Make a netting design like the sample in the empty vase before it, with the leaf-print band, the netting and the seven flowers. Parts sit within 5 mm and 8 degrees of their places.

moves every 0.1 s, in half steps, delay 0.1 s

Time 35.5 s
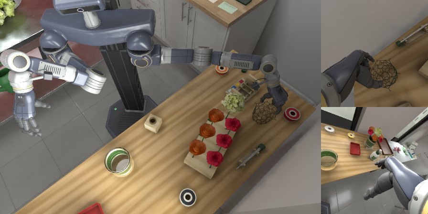C562 R375676334500600500491500400096t515488623i521606624m504606625r487607622l472604602e414684384 L620740372500600500439500579048t515496625i515410626m506456575r490460566l478461559e539704428

L496534502
L496526502
L498518502
L498508502
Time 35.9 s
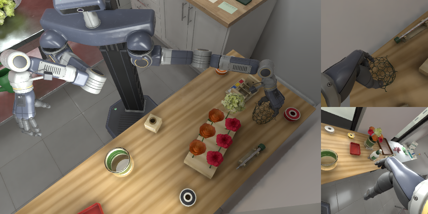C562 R375676334500600500491500400096t515488623i521606624m504606625r487607622l472604602e414684384 L620745372500600500439500579048t515496625i515410626m506456575r490460566l478461559e538707428

hold
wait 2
Lt500493500i500504500
Lt500491500
Lt500496500i500504500
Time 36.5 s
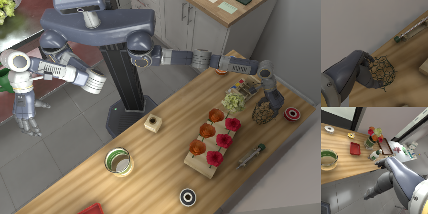C562 R375676334500600500491500400096t515488623i521606624m504606625r487607622l472604602e414684384 L620745372500600500439500579042t515491625i515413626m506456575r490460566l478461559e538708428

Lt500497500i500504500
Lt500498500i500504500
Lt500502500i499500500
Lt500498500i500502500m500500498r500500499
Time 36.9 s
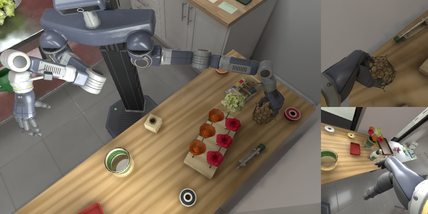C562 R375676334500600500491500400096t515488623i521606624m504606625r487607622l472604602e414684384 L620745372500600500439500579037t515489625i515417626m506456575r490460566l478461559e538708428

Lm500500497r500500498l501500498
Lm500500497
Lt500498500i500503500m500500498r500499498
Lm500500498l500499499
Lt500498500
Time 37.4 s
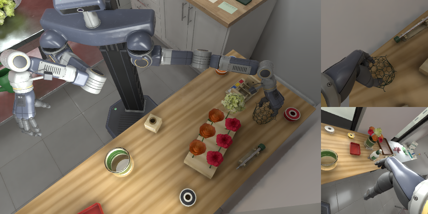C562 R375676334500600500491500400096t515488623i521606624m504606625r487607622l472604602e414684384 L620745372500600500439500579036t515488625i515418626m506456570r490459563l479460557e538708428

Lt500497500r500500499
L496486502
L496462502
L496434500
L493412495
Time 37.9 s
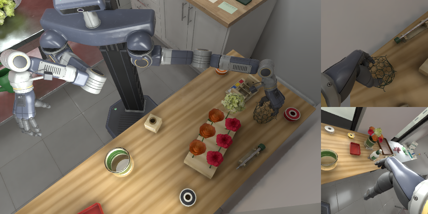C562 R375676334500600500491500400096t515488623i521606624m504606625r487607622l472604602e414684384 L620740372500600500439500579036t515488625i515418626m506456570r490459563l479460557e539704428

L487400487e505442489
L478398480
L471400471500502500500
L462404462
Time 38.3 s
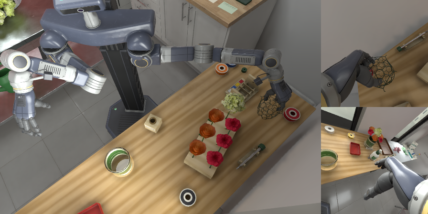C562 R375676334500600500491500400096t515488623i521606624m504606625r487607622l472604602e414684384 L616716367501600500439501580036t515488625i515418626m506456570r490459563l479460557e540692426

L453412455500504500500
L447418451500506500500
L440424450500506500500
L434430451500508500500e494464483
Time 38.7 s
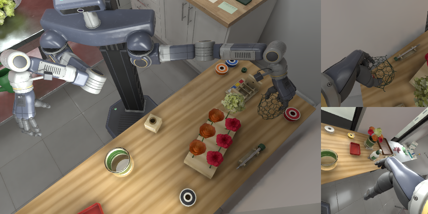C562 R375676334500600500491500400096t515488623i521606624m504606625r487607622l472604602e414684384 L607700357501600500442500581036t515488625i515418626m506456570r490459563l479460557e539684421

L426436452500510500500
L420442452500512500500
L416450451500514502500
L412456453500516502500
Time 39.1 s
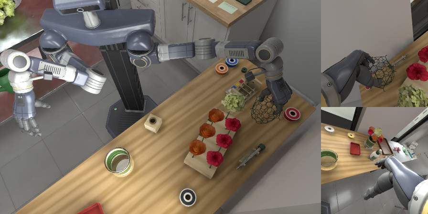C562 R375676334500600500491500400096t515488623i521606624m504606625r487607622l472604602e414684384 L591687346501600500449500586036t515488625i515418626m506456570r490459563l479460557e538678417

L407464458498518500500e497506474
L403468462498520500500
L402476464500522500500e496498482
L400482466500526500500e497496486
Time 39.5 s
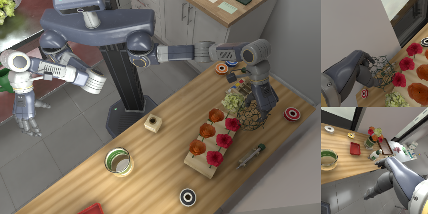C562 R375676334500600500491500400096t515488623i521606624m504606625r487607622l472604602e414684384 L571680335501600500461501592036t515488625i515418626m506456570r490459563l479460557e537679413

L396490471500528502500e496506484
L395496473500528502500e497508476
L395502475500530500500e497514476
L393506477500532500500e495516474
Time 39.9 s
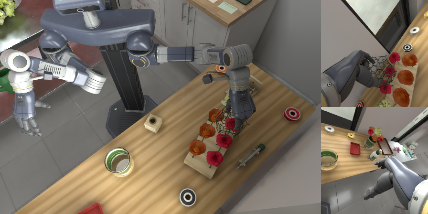C562 R375676334500600500491500400096t515488623i521606624m504606625r487607622l472604602e414684384 L545679328501600500485500599036t515488625i515418626m506456570r490459563l479460557e537680409

L393510481500532502500e495518474
L393512481500532502500
L394516483500532502500
L394520485498534500500
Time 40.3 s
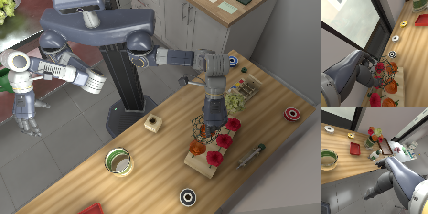C562 R375676334500600500491500400096t515488623i521606624m504606625r487607622l472604602e414684384 L525681323501600500506500600036t515488625i515418626m506456570r490459563l479460557e536684402

L396522485498534500500e488522465
L396526487500532500500e486516463
L396528489500532502500e484516462
L396528489500532502500
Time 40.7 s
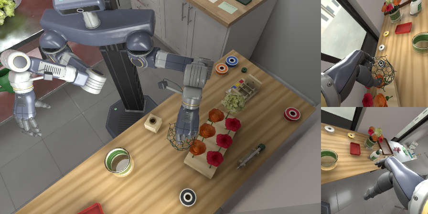C562 R375676334500600500491500400096t515488623i521606624m504606625r487607622l472604602e414684384 L499688319500600499534500594036t515488625i515418626m506456570r490459563l479460557e533689395

L398532489500530500500
L396532489500530500500
L396534489500528500500t501497500e471518457
L398536491500526502500e471516459
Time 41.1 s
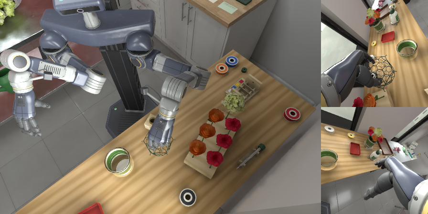C562 R375676334500600500491500400096t515488623i521606624m504606625r487607622l472604602e414684384 L477695316501600500554500584036t515488625i515418626m506456570r490459563l479460557e527693385

L399536493498526502500e467518457
L398536491498524500500
L398536489500522500500
L400538491500520500500
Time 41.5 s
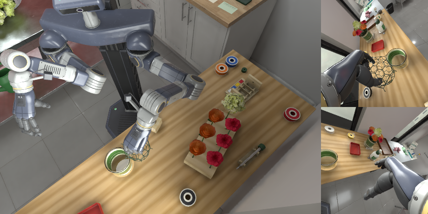C562 R375676334500600500491500400096t515488623i521606624m504606625r487607622l472604602e414684384 L454704313500600500569500572036t516488625i515418626m506456570r490459563l479460557e519697375

L407536492498516500500
L417532493498512500500
L435522495500508500500
L458514499500506502500
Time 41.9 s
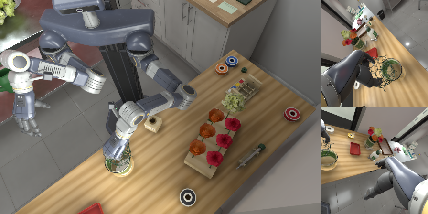C562 R375676334500600500491500400096t515488623i521606624m504606625r487607622l472604602e414684384 L437711311501600500576500565036t516488625i515418626m506456570r490459563l479460557e510700367

L478508500
hold
L498498502
hold
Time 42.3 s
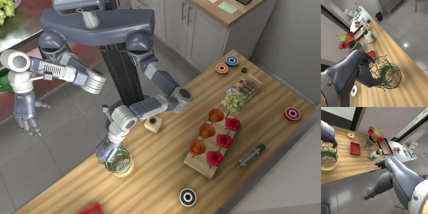C562 R375676334500600500491500400096t515488623i521606624m504606625r487607622l472604602e414684384 L434712311499600500577501564036t516488625i515418626m506456570r490459563l479460557e508701366

hold
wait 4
L498518502
L498536504
L500548504
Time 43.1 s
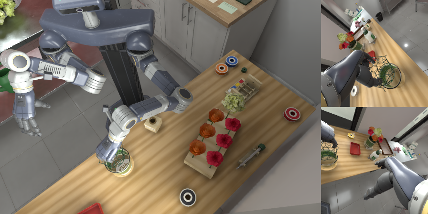C562 R375676334500600500491500400096t515488623i521606624m504606625r487607622l472604602e414684384 L434715311499600500577501564036t516488625i515418626m506456570r490459563l479460557e509704367

L498550502
L498552502
L498552504
L498550502e505524512
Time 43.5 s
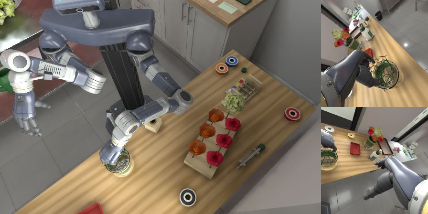C562 R375676334500600500491500400096t515488623i521606624m504606625r487607622l472604602e414684384 L434728311499600500577501564036t516488625i515418626m506456570r490459563l479460557e509712369

L498548502e503522510
L498536502
L498522502
L498516502
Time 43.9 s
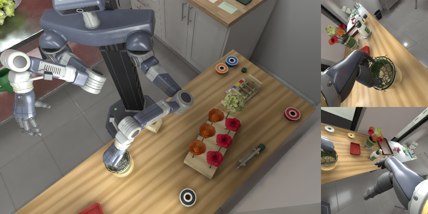C562 R375676334500600500491500400096t515488623i521606624m504606625r487607622l472604602e414684384 L434736311499600500577501564036t516488625i515418626m506456570r490459563l479460557e510716371

L498514502
L498508502
hold
Lt499498500
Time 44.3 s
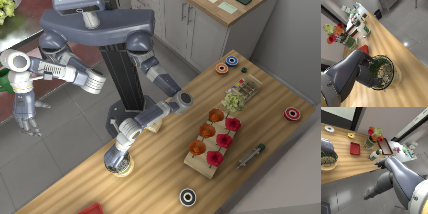C562 R375676334500600500491500400096t515488623i521606624m504606625r487607622l472604602e414684384 L434739311499600500577501564035t516488625i515418626m506456570r490459563l479460557e510717372

hold
hold
Lt500499500i500501500
Lt501501500i500499500
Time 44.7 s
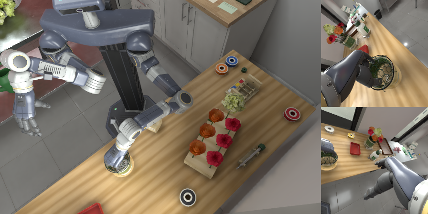C562 R375676334500600500491500400096t515488623i521606624m504606625r487607622l472604602e414684384 L434739311499600500577501564035t515488625i515418626m506456570r490459563l479460557e510717372

Lt501502500i500498500
Lt501504500i500496500
Lt500505500i500495500
Lt500506500i500494500m500500502r500500502l500500501
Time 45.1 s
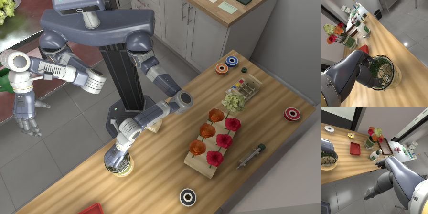C562 R375676334500600500491500400096t515488623i521606624m504606625r487607622l472604602e414684384 L434739311499600500577501564040t516490625i515415626m506456570r490459563l479460557e510717372

Lm500500503
Li500498500m500500503r500500502l500500502
Lm500500502r500500502
Lt499501500
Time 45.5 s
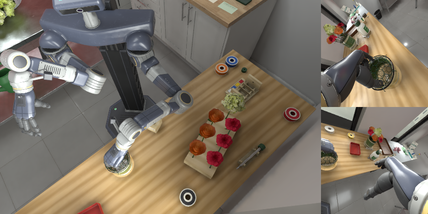C562 R375676334500600500491500400096t515488623i521606624m504606625r487607622l472604602e414684384 L434739311499600500577501564047t515496625i515410626m506456574r490459566l478460559e510717372

Lm500500501l500501501
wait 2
L498494502
L498474504l501500500
L498454504
L498448502
